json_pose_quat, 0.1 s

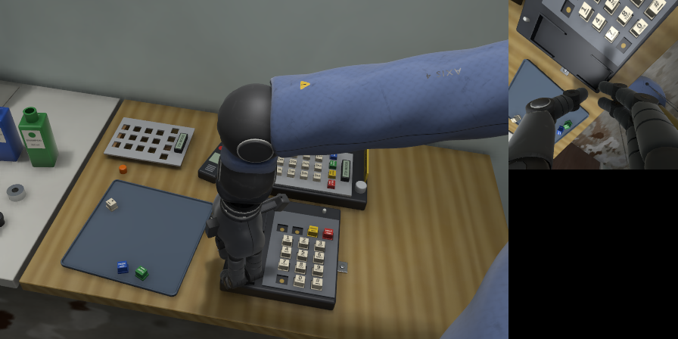R 538 -62 84, 11 9 -99, -77 -63 -15, 17, tips 0 -20 177, 15 18 178, -15 19 178. Base. Camera 64 -184 806, 69 14 -71, 25 -97 6
{"arm": {"position": [0.538, -0.062, 0.084], "rotation": [0.067, -0.901, 0.428, -0.032], "gripper": 0.017, "thumb": [0.000, -0.020, 0.177], "index": [0.015, 0.018, 0.178], "middle": [-0.015, 0.019, 0.178]}, "base": [0.000, 0.000, 0.000]}

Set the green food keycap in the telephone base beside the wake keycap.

{"arm": {"position": [0.531, -0.007, 0.083], "rotation": [0.046, -0.900, 0.433, -0.020], "thumb": [0.000, -0.021, 0.177], "index": [0.015, 0.019, 0.178]}}
